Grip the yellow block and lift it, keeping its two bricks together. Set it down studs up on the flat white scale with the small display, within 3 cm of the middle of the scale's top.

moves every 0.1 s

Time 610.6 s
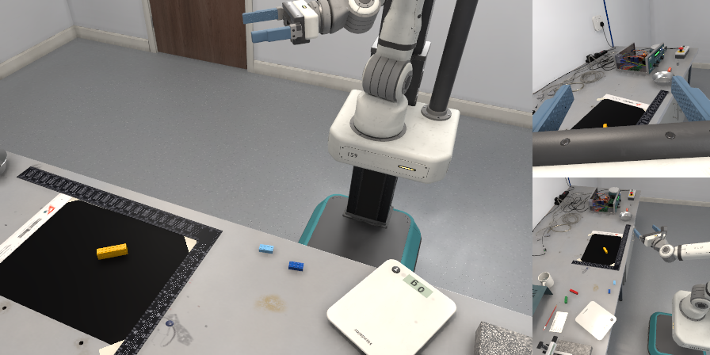C540 R491589470402506482482508598110e598552552

hold
R497502498
R492505494500500500493
R483512488501500499500
R474521481501500497485
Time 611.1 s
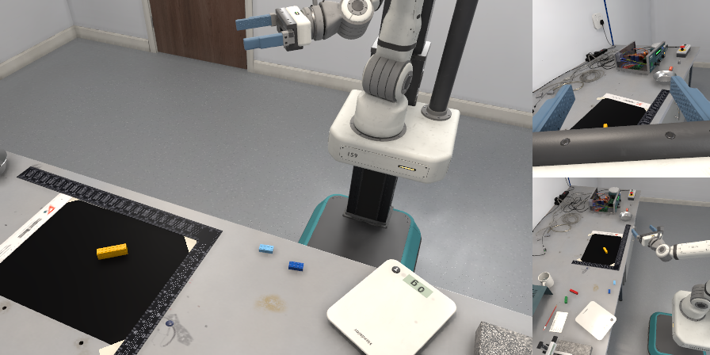C540 R486592466402507482483507598103e595551547

R468528476501499496500
R465532475502499495489
R466534475502499494500
R467536475502499493493
R467537475502498493500
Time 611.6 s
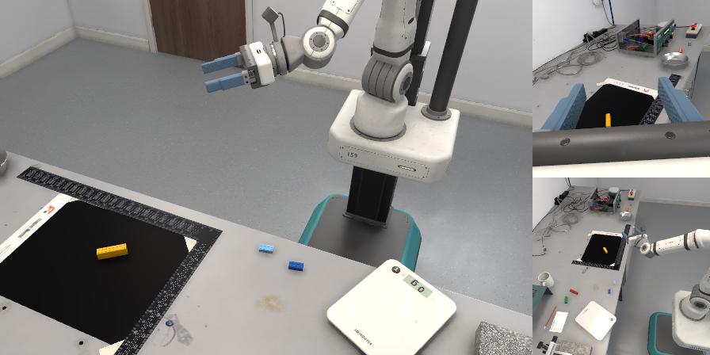C540 R467610453404519481482506598080e578550525

R468538476503498493492
R469539477503499493500
R470539477503499493493
R470540477502498493500
R471540478502498494492
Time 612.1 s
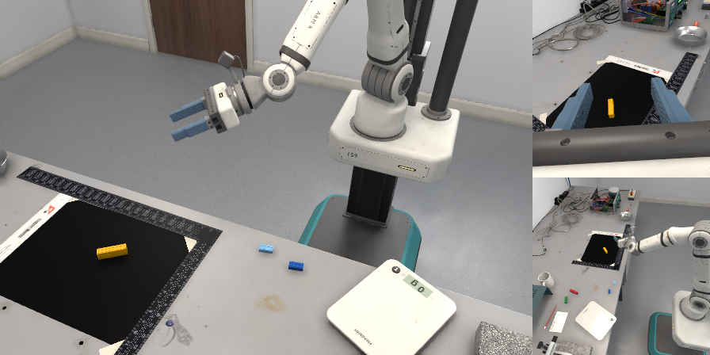C540 R450632441407532480480504598061e559555506

R471541478503499494500
R472542478503499493494
R472542479502498493500
R473542480502498493497
R474543480503499493500
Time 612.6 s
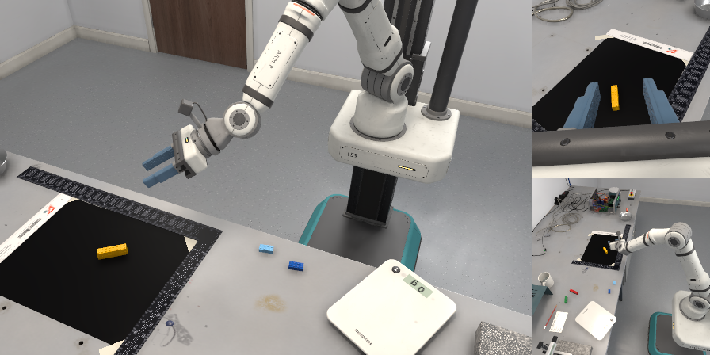C540 R435654430413544479478502598048e541568492

R474544480503499494500
R474545482502498494500
R475545483502498494500
R477542485502499495500
R481538487502499496500
